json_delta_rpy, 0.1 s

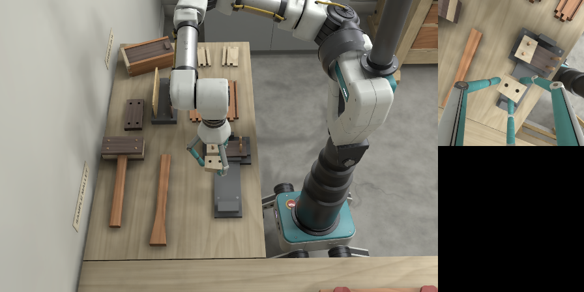R 413 64 96, 0 1 -100, -99 14 0, 50, tips 0 -34 200, 27 14 199, -27 14 200. Camera 460 707 1125, -5 -56 -83, -99 10 -1

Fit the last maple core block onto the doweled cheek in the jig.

{"arm": {"position": {"x": -11.6, "y": -12.2, "z": -0.3}, "rotation": {"roll": 0.0, "pitch": 0.1, "yaw": -10.3}, "grip": 0.20}}
